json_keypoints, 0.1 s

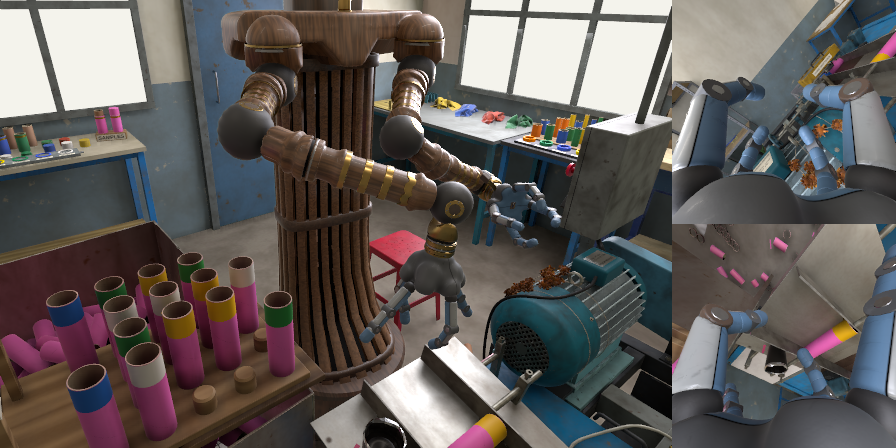R 743 -176 975, 4 -17 -98, 100 8 2, 70, tips 0 -45 179, 142 0 161, 0 45 179, -143 0 160. L 644 246 1085, 97 -26 0, -26 -97 0, 79, tips 0 50 179, 49 0 179, 0 -49 179, -49 0 179. Base. Camera 1321 -666 1598, -80 40 -45, 44 90 1
{"right": {"points": [738.9, -155.9, 1092.7, 698.7, -179.9, 973.5, 788.1, -173.0, 975.6], "thumb": [0.0, -44.7, 179.2], "index": [141.8, 0.1, 161.4], "middle": [-0.5, 44.5, 178.8], "ring": [-142.9, 0.2, 160.4]}, "left": {"points": [528.3, 276.9, 1084.9, 631.5, 198.0, 1085.0, 657.0, 294.0, 1085.0], "thumb": [0.0, 49.6, 179.2], "index": [49.2, 0.0, 178.7], "middle": [0.0, -49.4, 178.6], "ring": [-49.4, 0.0, 178.6]}, "base": [0.0, 0.0, 0.000]}

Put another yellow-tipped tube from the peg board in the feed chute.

{"right": {"points": [729.6, -193.2, 1132.0, 687.0, -210.1, 1012.4, 776.8, -211.1, 1014.3], "index": [145.2, 0.1, 157.7], "middle": [-0.5, 44.4, 178.1], "ring": [-145.7, 0.2, 157.6]}, "left": {"points": [528.1, 276.2, 1084.9, 631.4, 197.6, 1084.8, 656.8, 293.4, 1084.9], "index": [49.6, 0.0, 178.8], "middle": [0.0, -49.3, 178.7], "ring": [-49.3, 0.0, 178.7]}}
